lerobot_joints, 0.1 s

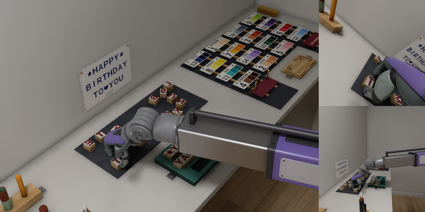R joints -25 85 194 -13 -50 22, 770 311 828, 0 0 -100, 99 14 0, 11, tips 15 26 122, 15 67 123, 6 36 87, -9 32 79, -18 32 70. Torso joints 584. Base. Camera 38 776 1743, 58 -51 -64, -67 -74 -2
{"j1.pos": -24.6, "j2.pos": 85.4, "j3.pos": 194.1, "j4.pos": -12.9, "j5.pos": -50.2, "j6.pos": 22.0, "grip.pos": 12, "thumb_x.pos": 15.2, "thumb_y.pos": 25.8, "thumb_z.pos": 122.5, "index_x.pos": 15.1, "index_y.pos": 67.5, "index_z.pos": 122.7, "middle_x.pos": 6.2, "middle_y.pos": 36.4, "middle_z.pos": 86.6, "ring_x.pos": -9.1, "ring_y.pos": 31.6, "ring_z.pos": 78.7, "little_x.pos": -18.3, "little_y.pos": 32.0, "little_z.pos": 70.4, "t1.pos": 583.7, "forward.pos": 0.0, "left.pos": 0.0, "turn_left.pos": 0.0}

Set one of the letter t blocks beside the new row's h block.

{"j1.pos": -24.6, "j2.pos": 85.4, "j3.pos": 194.3, "j4.pos": -12.9, "j5.pos": -50.2, "j6.pos": 22.0, "grip.pos": 0, "thumb_x.pos": 16.2, "thumb_y.pos": 39.0, "thumb_z.pos": 118.4, "index_x.pos": 17.1, "index_y.pos": 54.7, "index_z.pos": 120.8, "middle_x.pos": 6.2, "middle_y.pos": 34.4, "middle_z.pos": 82.5, "ring_x.pos": -8.1, "ring_y.pos": 30.5, "ring_z.pos": 74.8, "little_x.pos": -16.3, "little_y.pos": 31.1, "little_z.pos": 66.4, "t1.pos": 583.7, "forward.pos": 0.0, "left.pos": 0.0, "turn_left.pos": 0.0}
